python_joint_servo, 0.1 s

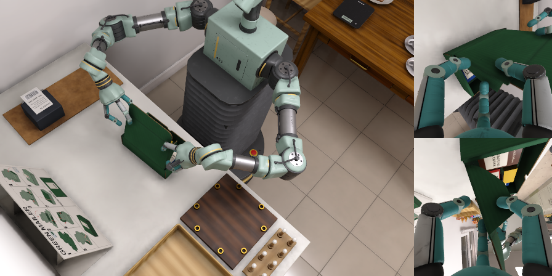R joints 78 39 -61 86 137 -95 -66, 555 -108 174, 0 68 -73, -77 47 43, 49, tips 0 -32 147, 27 19 147, -28 15 147. L joints 85 46 -75 97 -90 76 -46, 540 111 174, 10 -67 -73, 27 -69 67, 48, tips 0 32 147, 27 -16 147, -29 -14 147. Torso joints 264. Base. Camera 1044 561 1489, -43 -26 -86, -68 73 11
right.servo_j([1.354, 0.680, -1.059, 1.509, 2.396, -1.661, -1.150])
right.gripper.move(0.049)
right.move_thumb(0.000, -0.032, 0.147)
right.move_index(0.027, 0.019, 0.147)
right.move_middle(-0.028, 0.015, 0.147)
left.servo_j([1.490, 0.807, -1.314, 1.693, -1.578, 1.335, -0.806])
left.gripper.move(0.048)
left.move_thumb(0.000, 0.032, 0.147)
left.move_index(0.027, -0.016, 0.147)
left.move_middle(-0.029, -0.014, 0.147)
torso.move(0.264)
base.move(0.000, 0.000, 0.000)

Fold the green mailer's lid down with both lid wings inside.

right.servo_j([1.273, 0.734, -1.018, 1.658, 2.287, -1.574, -1.193])
right.gripper.move(0.048)
right.move_index(0.026, 0.018, 0.147)
right.move_middle(-0.027, 0.016, 0.147)
left.servo_j([1.443, 0.858, -1.313, 1.830, -1.645, 1.236, -0.756])
left.gripper.move(0.047)
left.move_thumb(0.000, 0.032, 0.146)
left.move_index(0.027, -0.016, 0.146)
left.move_middle(-0.029, -0.015, 0.147)
